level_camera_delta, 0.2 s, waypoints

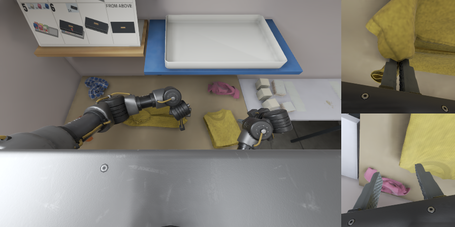R 396 631 284, -1 88 47, -82 27 -51, 55. L 57 702 353, 7 91 42, -99 2 13, 6. Base. Head 0 64. Camera 1519, 0 90 44, 100 0 0

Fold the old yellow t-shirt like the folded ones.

R499500500 L479480500500498498501 B500500500 E500500
